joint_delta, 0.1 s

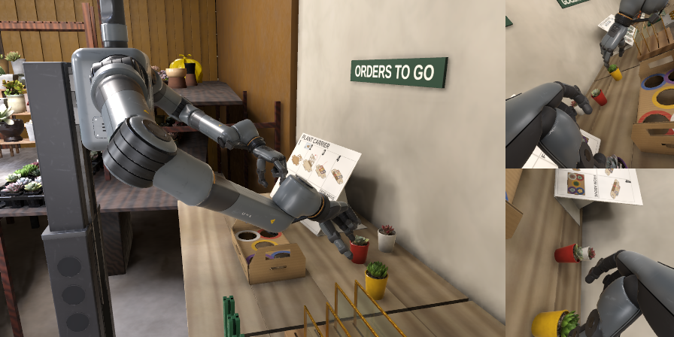R joints 11 73 -47 101 -5 -10 29, 585 -341 125, 55 -29 -78, 58 80 12, 47, tips 17 2 123, 27 88 125, 6 44 75, -13 40 66. L joints 32 60 -63 121 36 -27 26, 497 30 167, 13 -27 -95, -57 76 -29, 39, tips 17 -9 116, 27 -84 117, 6 -43 74, -13 -40 67. Torso joints 803. Base. Camera 178 -1102 540, 21 94 -26, 98 -22 -1

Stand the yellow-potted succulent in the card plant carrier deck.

R502449519463486457504497t500503500i500500500m500500500r500500500 L499500500501499499501499t500500500i500500500m500500500r500500500 B500500500
